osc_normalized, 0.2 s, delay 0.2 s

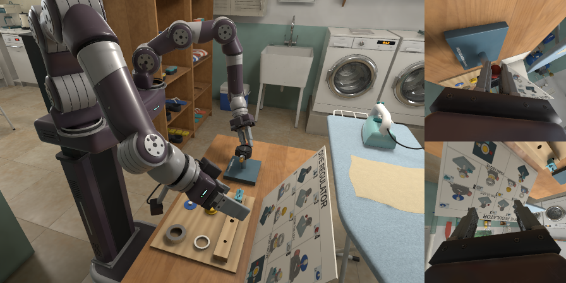R 538 -296 1072, 60 41 -68, -67 72 -15, 76. L 479 212 901, 41 -59 -70, 87 0 50, 20. Base. Camera 621 -679 1453, -27 81 -52, 95 32 1

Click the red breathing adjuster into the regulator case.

[0.000, 0.000, 0.000, 0.000, 0.000, 0.000, -0.61, 0.000, 0.000, 0.000, 0.000, 0.000, 0.000, 0.24, 0.000, 0.000, 0.000]
